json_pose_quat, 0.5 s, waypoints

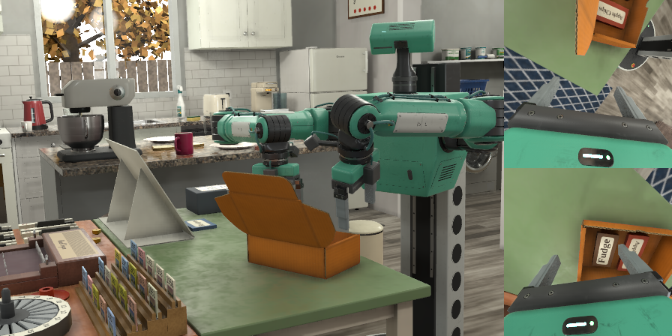R 616 -25 111, 0 1 -100, -36 93 1, 105. L 724 297 176, -29 -19 -94, -95 -8 31, 99. Base. Camera 1753 1032 457, -70 -70 -15, -70 71 -4
{"right": {"position": [0.616, -0.025, 0.111], "rotation": [0.002, -0.184, 0.983, 0.007], "gripper": 0.105}, "left": {"position": [0.724, 0.297, 0.176], "rotation": [0.171, 0.732, -0.658, -0.045], "gripper": 0.099}, "base": [0.000, 0.000, 0.000]}

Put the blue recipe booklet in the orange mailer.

{"right": {"position": [0.583, -0.226, 0.096], "rotation": [0.002, -0.392, 0.920, 0.005]}}
